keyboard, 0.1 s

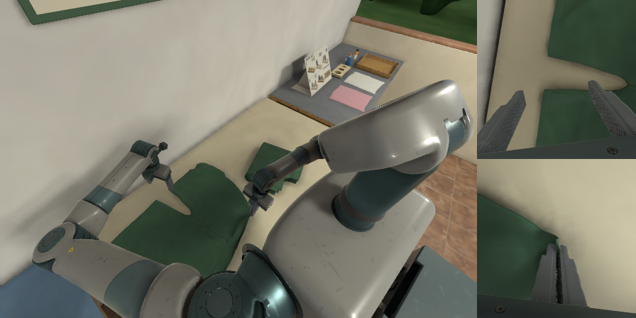R 115 920 475, -8 100 -3, 75 4 -66, 3. L -303 808 542, -4 99 16, 95 8 -30, 92. Base. Camera 955, 4 75 66, 100 -5 0

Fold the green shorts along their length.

R> x3 L> d12 w16 i1 q1 z3
